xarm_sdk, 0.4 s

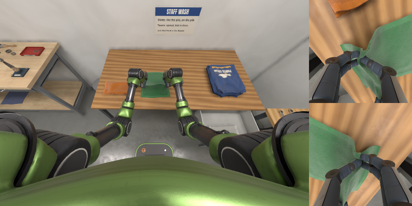R 654 -108 920, 4 0 -100, -89 -46 -4, 0, tips 0 -6 142, 12 8 144, -12 8 145. L 651 92 921, 5 0 -100, 88 -47 4, 1, tips 0 8 143, 12 -10 145, -12 -10 145. Base. Head 0 63. Camera 99 0 1663, 45 0 -89, 0 -100 0
right.set_servo_cartesian([654.2, -107.9, 920.0, -177.9, -1.2, -62.8])
right.set_gripper_position(0)
right.move_thumb(0.0, -5.8, 141.5)
right.move_index(11.5, 8.0, 144.5)
right.move_middle(-11.5, 8.4, 144.8)
left.set_servo_cartesian([650.6, 91.7, 921.4, 177.5, -1.2, 62.2])
left.set_gripper_position(6)
left.move_thumb(0.0, 8.5, 142.7)
left.move_index(11.5, -9.5, 144.9)
left.move_middle(-11.5, -9.6, 144.7)
base.move(0.0, 0.0, 0.0)
head.move(-0.1, 63.0)

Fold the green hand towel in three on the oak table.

right.set_servo_cartesian([616.1, -108.7, 974.6, -177.1, -1.6, -61.1])
right.move_thumb(0.0, 10.2, 132.6)
right.move_index(11.5, -6.7, 137.5)
right.move_middle(-11.5, -6.2, 137.8)
left.set_servo_cartesian([613.4, 93.4, 976.1, 176.5, -1.9, 60.0])
left.set_gripper_position(2)
left.move_thumb(0.0, -9.6, 132.6)
left.move_index(11.5, 5.3, 138.0)
left.move_middle(-11.5, 4.9, 138.5)
base.move(-0.1, 0.0, 0.0)
